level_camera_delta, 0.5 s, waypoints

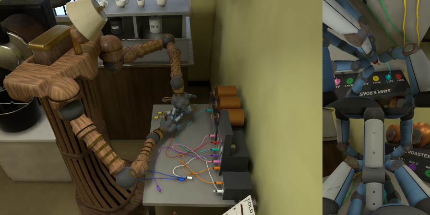R 81 1209 1373, 68 -8 73, 56 70 -44, 8, tips 0 -16 179, 12 0 179, 0 11 179, -15 0 179. L 99 1204 1396, 15 97 17, -73 0 68, 24, tips 0 22 163, 131 0 169, 0 -22 163, -143 0 160. Base. Camera 1328, -3 64 77, 100 5 0

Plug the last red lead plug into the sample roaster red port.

R503501505500501500492t500514492i482500489m498480489r522499487 L539466542499500501499t500499500i526500477m500499501r498500498 B500500500
